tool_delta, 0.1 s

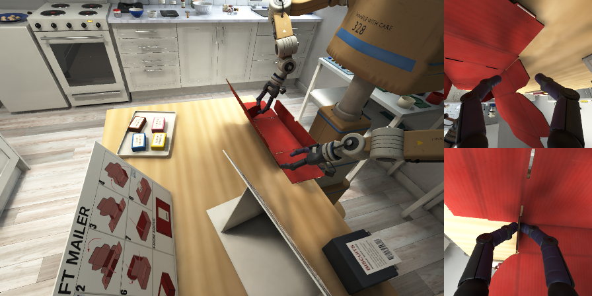R 216 572 853, -35 93 -14, 37 0 -93, 0, tips 0 -6 145, 0 8 146. L 287 563 526, -52 74 43, -64 0 -77, 60, tips 0 39 146, 0 -37 146. Base. Camera 1465, 5 70 71, 100 -6 0

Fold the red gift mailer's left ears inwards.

R516501509500500500501t500515492i500477487 L500500500500500500501t500500500i500500500
